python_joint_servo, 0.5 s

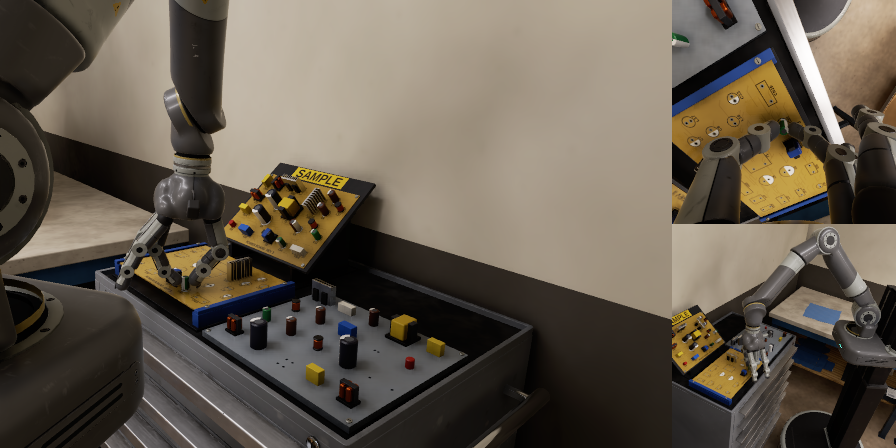R joints 10 39 28 105 -33 49 -105, 575 131 47, -4 7 -100, -50 86 8, 8, tips 0 -17 175, 30 97 176, 0 14 178, -30 95 176. Torso joints 899. Base. Camera -177 -329 378, 93 25 -26, 27 -96 5
arm.servo_j([0.180, 0.687, 0.497, 1.831, -0.576, 0.863, -1.841])
arm.gripper.move(0.008)
arm.move_thumb(0.000, -0.017, 0.175)
arm.move_index(0.030, 0.097, 0.176)
arm.move_middle(0.000, 0.014, 0.178)
arm.move_ring(-0.030, 0.095, 0.176)
torso.move(0.899)
base.move(0.000, 0.000, 0.000)

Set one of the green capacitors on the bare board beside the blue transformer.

arm.servo_j([0.175, 0.697, 0.492, 1.831, -0.579, 0.850, -1.833])
arm.gripper.move(0.012)
arm.move_thumb(0.000, -0.020, 0.175)
arm.move_index(0.030, 0.096, 0.176)
arm.move_middle(0.000, 0.017, 0.178)
arm.move_ring(-0.030, 0.095, 0.177)
base.move(0.000, 0.000, 0.001)
